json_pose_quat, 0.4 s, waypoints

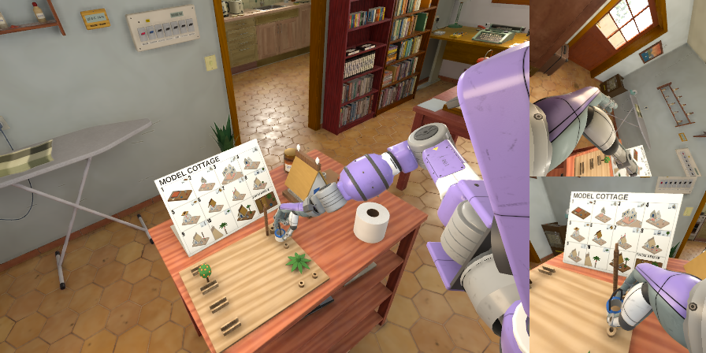R 423 -489 861, 39 32 -86, 64 -77 1, 18, tips 15 23 124, 15 68 125, 7 44 68, -10 41 60. L 481 96 1269, 29 -95 -5, -90 -29 31, 96, tips 15 12 123, 21 -106 124, 4 -106 125, -13 -107 122. Base. Camera 379 162 1597, 10 -79 -61, -100 -7 -7
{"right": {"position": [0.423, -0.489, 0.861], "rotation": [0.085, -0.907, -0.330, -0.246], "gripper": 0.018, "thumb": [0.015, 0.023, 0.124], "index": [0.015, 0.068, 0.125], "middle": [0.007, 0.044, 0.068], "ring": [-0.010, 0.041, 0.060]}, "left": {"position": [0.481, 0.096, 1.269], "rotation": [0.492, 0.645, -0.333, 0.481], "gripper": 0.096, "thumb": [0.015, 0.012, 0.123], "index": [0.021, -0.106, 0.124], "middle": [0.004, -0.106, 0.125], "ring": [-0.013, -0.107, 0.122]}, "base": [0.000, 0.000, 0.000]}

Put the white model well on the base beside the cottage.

{"right": {"position": [0.421, -0.493, 0.949], "rotation": [0.069, -0.927, -0.270, -0.252], "gripper": 0.004, "thumb": [0.016, 0.034, 0.122], "index": [0.017, 0.056, 0.122], "middle": [0.007, 0.044, 0.064], "ring": [-0.010, 0.042, 0.057]}, "left": {"position": [0.480, 0.096, 1.269], "rotation": [0.491, 0.645, -0.333, 0.482]}}
